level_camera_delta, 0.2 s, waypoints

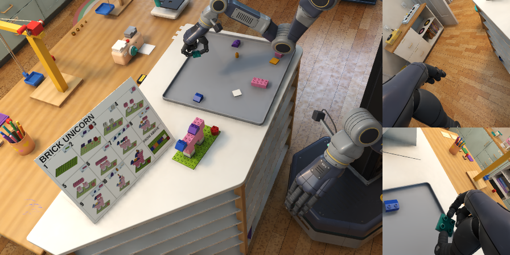R -117 1001 1173, 0 100 -2, -98 0 -17, 16, tips 17 25 107, 18 67 107, 6 45 63, -10 43 56, -22 42 51. L 180 903 475, 0 100 0, 87 0 50, 96, tips 15 12 123, 21 -106 124, 4 -106 125, -13 -107 122, -28 -104 102. Base. Camera 1139, -11 78 62, 99 14 0

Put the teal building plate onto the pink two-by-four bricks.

R494497447499511500485t500505498i501494498m500500500r500500500l500500500 L500500500500500500500 B500500500
